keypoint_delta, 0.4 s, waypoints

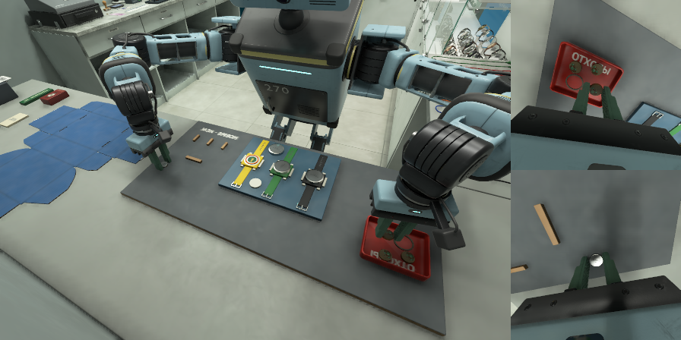R -300 469 506, 0 100 0, -45 0 -90, 25. L 240 429 236, 0 100 0, -97 0 25, 23. Base. Camera 493, -4 71 70, 100 5 0

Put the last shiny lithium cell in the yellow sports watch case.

R500500500498500497503500506 L500507500504500499495500501 B500500500
